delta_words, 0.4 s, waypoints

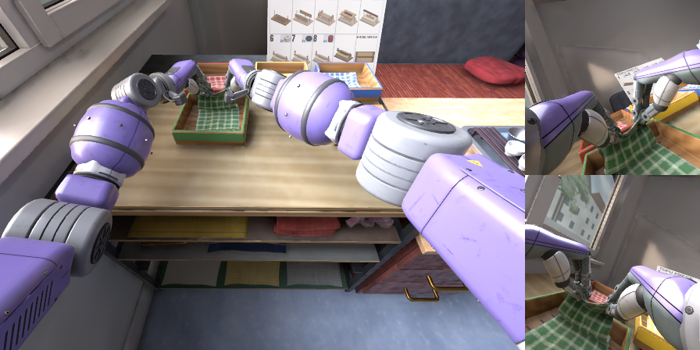R -92 337 601, -41 78 47, -18 -57 80, 0, tips 15 43 124, 22 52 126, 2 50 125, -13 47 122. L -157 338 598, 37 78 50, -11 57 -81, 0, tips 14 -40 125, 21 -50 126, 3 -49 127, -13 -47 122. Base. Head 0 50. Camera 435, 0 77 64, 100 0 0

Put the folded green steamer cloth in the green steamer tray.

R left 1 down 17 near 20 tipnear 6 ccw 1 tipright 3t506540475i496471485m503487492r500501499 L left 3 down 17 near 20 tipnear 7 ccw 1 tipleft 3t507456473i497527486m502515491 B500500500
